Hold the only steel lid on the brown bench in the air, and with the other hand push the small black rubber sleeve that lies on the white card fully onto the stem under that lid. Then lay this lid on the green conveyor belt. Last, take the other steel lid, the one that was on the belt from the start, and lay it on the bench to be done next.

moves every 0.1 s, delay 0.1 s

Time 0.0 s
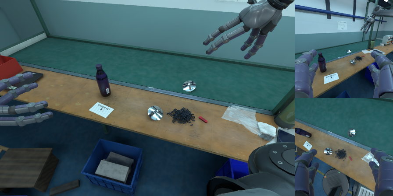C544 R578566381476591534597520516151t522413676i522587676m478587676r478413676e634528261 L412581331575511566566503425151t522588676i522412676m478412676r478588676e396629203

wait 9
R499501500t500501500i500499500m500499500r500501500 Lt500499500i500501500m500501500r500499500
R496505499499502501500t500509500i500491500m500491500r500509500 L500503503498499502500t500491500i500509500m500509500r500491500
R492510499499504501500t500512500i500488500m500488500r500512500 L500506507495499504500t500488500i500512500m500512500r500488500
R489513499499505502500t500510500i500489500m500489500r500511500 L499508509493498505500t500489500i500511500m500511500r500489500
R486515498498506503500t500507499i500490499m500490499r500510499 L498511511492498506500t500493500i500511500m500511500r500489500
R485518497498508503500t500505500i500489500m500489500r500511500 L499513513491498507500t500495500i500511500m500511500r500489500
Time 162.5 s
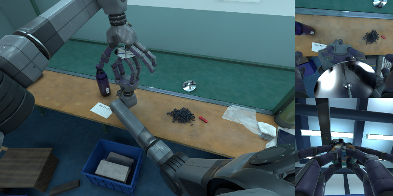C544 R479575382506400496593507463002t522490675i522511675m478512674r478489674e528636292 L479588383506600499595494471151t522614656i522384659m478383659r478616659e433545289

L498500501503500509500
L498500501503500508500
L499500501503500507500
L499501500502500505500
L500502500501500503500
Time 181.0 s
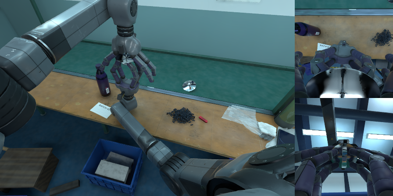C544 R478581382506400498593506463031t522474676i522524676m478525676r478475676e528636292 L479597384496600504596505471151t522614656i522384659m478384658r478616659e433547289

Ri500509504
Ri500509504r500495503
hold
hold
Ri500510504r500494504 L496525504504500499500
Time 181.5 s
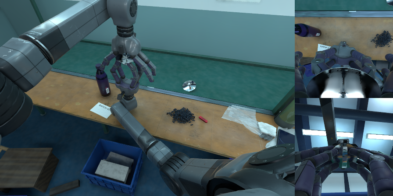C544 R478581382506400497593506463031t522474676i522525676m478526676r478476675e528636292 L479597384496600505596505471151t522614656i522384659m478384658r478616659e432547289

L498525506506501498500
L496526501501500499500
Ri500510504r500493504 L494526496494499501500
L494526494491499503500
Ri500510504r500492504 L495526494492500503500
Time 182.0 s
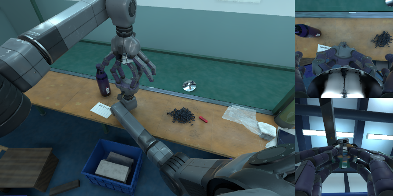C544 R478581382506400497593506463031t522475676i522525676m478526676r478476675e529636292 L478597383496600502596505471151t522614656i522384659m478384658r478616659e433547289

L496526499498500501500
Rm500504501r500491504 L496525505505500499500
Ri500511504 L497525507508500497500
L498525506507500497500
Rr500490504 L497526501500500500500
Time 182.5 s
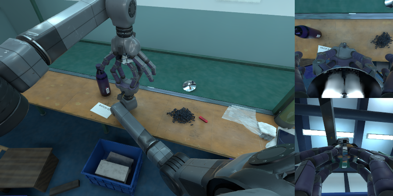C544 R478581382506400497593506463031t522474676i522525676m478526676r478476675e529636292 L479597385497600509596505471151t522614656i522384659m478384658r478616659e430547288

L495526496494500502500
L495526494491499503500
Rr500489504 L494526494492499503500
Rt500497502m500503502 L496526499498500501500
Rr500488505 L497525504505500499500
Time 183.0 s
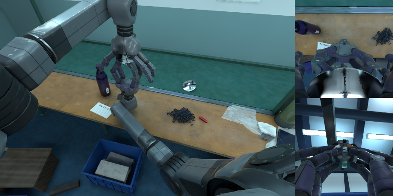C544 R478581382506400497593506463031t522475676i522525676m478527676r478476675e528636292 L478597383495600500596505471151t522614656i522384659m478384658r478616659e434547289

Ri500512505 L498525507508500498500
Rm500503502 L498525507507500498500e481518497
Rt500498501m500503502r500488504 L497526501501500499500
L496527496494500502500
Ri500514504r500488504 L495526494491499504500
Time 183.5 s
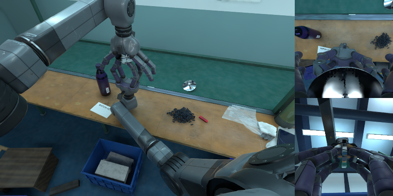C544 R479580382506400497593506463031t522474677i522524676m478526676r478475676e529636292 L478596385498600507596504471151t522614656i522384659m478384658r478616659e429548288

L496526493492499503500
Rt500498500r500487504 L497526498499500501500
Ri500514504 L497525504505500499500
Rt500498500i500514504 L498525507508500498500
Rr500486504 L499525507507500499500
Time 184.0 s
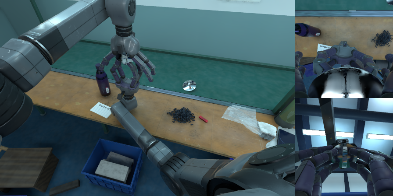C544 R479580383506400498593506463031t522474676i522525676m478526676r478476675e529636292 L478596385498600508596505471151t522614656i522384659m478384658r478616659e429548288

Ri500515504 L498526501500500501500
L497527496494500502500
Rt500499501r500485505 L496527494491499504500
L495526493492499504500
Rm500502501 L497525498498500502500
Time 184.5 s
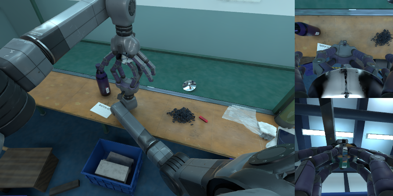C544 R479580382506400497593507463031t522475676i522525675m478527676r478476675e528636291 L478597383496600500596504471151t522614656i522384659m478384658r478616659e434547289

Rr500484505 L498525504505500500500
Ri500515505r500483505 L498525507508500499500
L498526506507500499500
Rm500501501 L498526501501500501500
Rt499498501r500483504 L496527496494500503500
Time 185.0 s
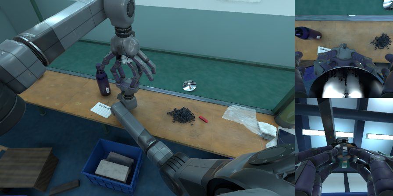C544 R479580383506400497593507463032t522474676i522525675m478526676r478475676e529636292 L478596385499599510596504471151t522614656i522384659m478384658r478616659e428548288

L496527494491499504500
Ri500516505 L496526494491499504500
Rr500482505 L497526498498500502500
L498526503505500500500
Rm500501502 L497525503
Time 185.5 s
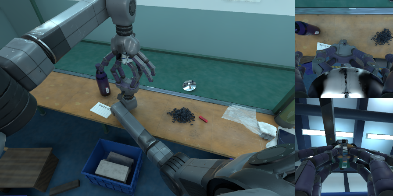C544 R479580382506400497593507463032t522474676i522526676m478526676r478475675e528636291 L478597384497600504596504471151t522614656i522384659m478384658r478616659e431547289

hold
Rt500499501m500500501 L498526501500500501500
Rr500482505
hold
hold
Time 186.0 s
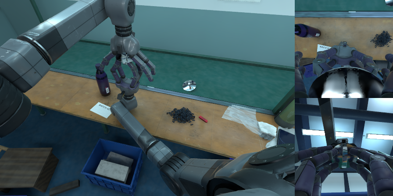C544 R479580382506400497593506463033t522474676i522526676m478526676r478474676e529636292 L478596384497600505596504471151t522614656i522384659m478384658r478616659e431547288

hold
hold
Rt501499500r500484504 L498526500
L498526500
L500526503503500500500
Rr500486505 L501526505506500500500
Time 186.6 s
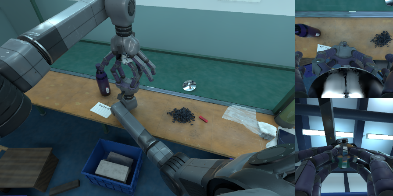C544 R479580382506400497593506463033t522474676i522526676m478526676r478472676e529636292 L478596384497600505596504471151t522614656i522384659m478384658r478616659e431547288

L498526500501500501500
Rt500499500i500514504 L496527495494500503500
Rr500487504 L496527494491499505500
Rt499499500i500513504 L497527494492499505500
Rr500487504 L498526499498500502500
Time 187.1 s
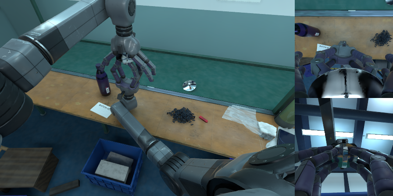C544 R479580382506400497593507463034t523474676i522527676m478526676r478473676e528636292 L478597383496600501596504471151t522614656i522384659m478384658r478616659e434547289

Rr500487504 L498525504505500500500
Ri500511504m500499500 L498525506508500499500
Rt500499501i500511505r500488504 L499526506507500499500
L499527501501500501500
Ri500511505 L497527496494499503500
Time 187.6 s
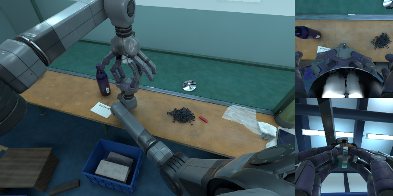C544 R479580383506400497593507463034t522474676i522527676m478526676r478473676e529636292 L479596385499600510596504471151t522614656i522384659m478384658r478616659e428548288

Ri500511505r500489504 L496527493491499505500
Rt500501500r500490504 L496527493492500505500
Ri500510504m500499500 L497526499498500502500
L498526504505500500500
Ri500509504m500498500r500490504 L499526507508500499500
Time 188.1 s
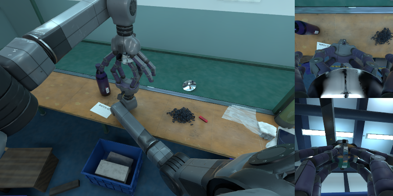C544 R479580382506400497593507463034t522474676i522528676m478527676r478473676e528636292 L478597383496600501596504471151t522614656i522384659m478384658r478616659e433547289

L499526506507500499500
Ri500508504 L498526501501500501500
Rm500498500r500491504 L497527496494499503500
L496527494491499504500
Ri500508504r500492504 L496527494492499505500
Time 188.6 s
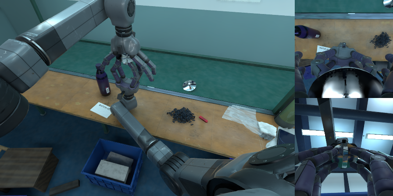C544 R479580382506400497593507463034t522474676i522527676m478526676r478473676e528636292 L479596384498600505596503471151t522614656i522384659m478384658r478616659e431547289

Ri500507504m500497500 L497526498499500503500
L498526504505500500500
Rr500492504 L498526506508500499500
Rt501500499i500506504r500493504 L499526506507500499500
L499526501501500501500
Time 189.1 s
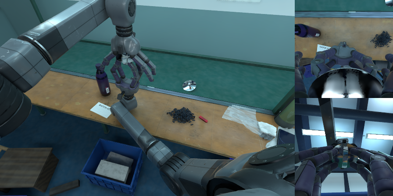C544 R479580382506400497593507463033t522474676i522527676m478526676r478472676e529636292 L479596385498600508596504471151t522614656i522384659m478384658r478616659e428548288

Rm500497500r500494504 L497527496495499503500
L496527493491499504500
Rt499500501r500495504 L496527494492500505500
Ri500505504m500498500 L497526499499500503500
Ri500505503 L498526503504500500500
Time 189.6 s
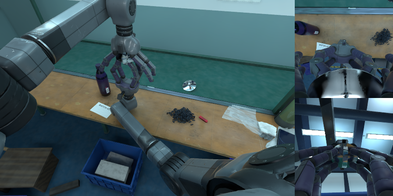C544 R479580382506400497593507463034t523474676i522527676m478525676r478473676e528636292 L478597383496600500596504471151t522614656i522384659m478384658r478616659e434547289

L497526503504500500500
Ri500504503m500499500
Rr500495503
Ri500503503
hold
